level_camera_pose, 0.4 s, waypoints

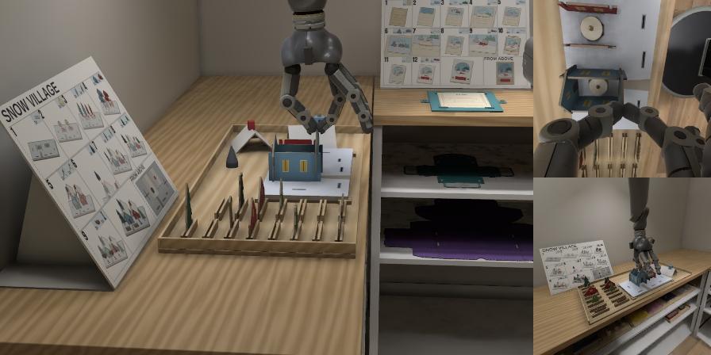R 85 401 1577, 7 100 -1, 99 -7 -13, 0, tips 0 -10 174, 30 94 176, 0 9 177, -30 95 176. Base. Camera 531, -1 31 95, 100 2 0
R521600644507600499599493487000t500500500i500500500m500500500r500500500 B500500500

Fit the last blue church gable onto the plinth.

R521604644507600499599493487000t500526486i500501500m500459473
